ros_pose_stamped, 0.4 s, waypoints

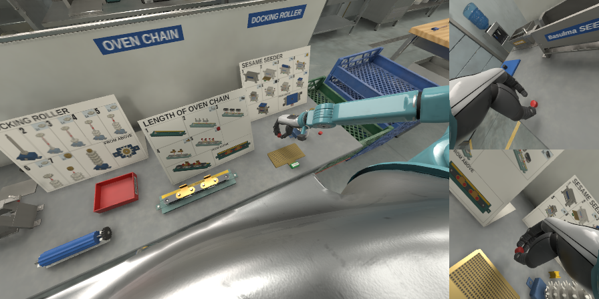R 389 -435 89, 0 0 -100, 98 20 0, 11, tips 16 33 124, 24 59 125, 6 58 125. L 270 769 57, 0 0 -100, -52 -86 0, 17, tips 15 -24 125, 16 -69 125, 6 -44 74. Base. Camera 98 -27 642, 49 -21 -85, -40 -92 0
right_pose: {position: {x: 0.3890, y: -0.4350, z: 0.0892}, orientation: {x: 0.634, y: 0.773, z: 0.000, w: 0.001}}
right_gripper: {position: 0.0109}
right_thumb: {thumb_x: 0.0155, thumb_y: 0.0327, thumb_z: 0.1240}
right_index: {index_x: 0.0236, index_y: 0.0593, index_z: 0.1250}
right_middle: {middle_x: 0.0060, middle_y: 0.0578, middle_z: 0.1254}
left_pose: {position: {x: 0.2697, y: 0.7686, z: 0.0566}, orientation: {x: 0.963, y: -0.269, z: 0.003, w: 0.001}}
left_gripper: {position: 0.0172}
left_thumb: {thumb_x: 0.0151, thumb_y: -0.0241, thumb_z: 0.1248}
left_index: {index_x: 0.0156, index_y: -0.0689, index_z: 0.1252}
left_middle: {middle_x: 0.0063, middle_y: -0.0436, middle_z: 0.0740}
base: {forward: 0.0000, left: 0.0000, turn_left: 0.000}

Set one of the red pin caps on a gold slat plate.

right_pose: {position: {x: 0.3663, y: -0.3170, z: 0.1145}, orientation: {x: 0.445, y: 0.896, z: -0.002, w: -0.001}}
right_gripper: {position: 0.0000}
right_thumb: {thumb_x: 0.0161, thumb_y: 0.0396, thumb_z: 0.1221}
right_index: {index_x: 0.0237, index_y: 0.0567, index_z: 0.1243}
right_middle: {middle_x: 0.0065, middle_y: 0.0545, middle_z: 0.1235}
left_pose: {position: {x: 0.2696, y: 0.7685, z: 0.0569}, orientation: {x: 0.963, y: -0.269, z: 0.003, w: 0.001}}
left_thumb: {thumb_x: 0.0150, thumb_y: -0.0249, thumb_z: 0.1240}
left_index: {index_x: 0.0154, index_y: -0.0692, index_z: 0.1252}
left_middle: {middle_x: 0.0063, middle_y: -0.0436, middle_z: 0.0735}
